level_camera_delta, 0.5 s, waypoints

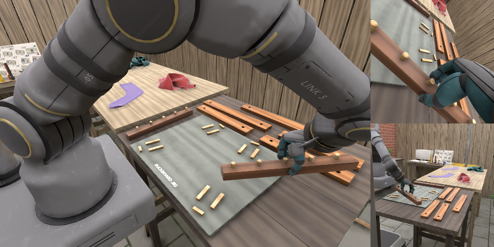R 220 328 352, -1 100 0, -5 0 100, 26, tips 13 21 104, 18 59 105, 3 60 105. Base. Camera 419, -3 50 87, 100 6 0

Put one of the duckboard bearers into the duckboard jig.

R490499537500572500486t501511497i499494498m500496499 B500500500
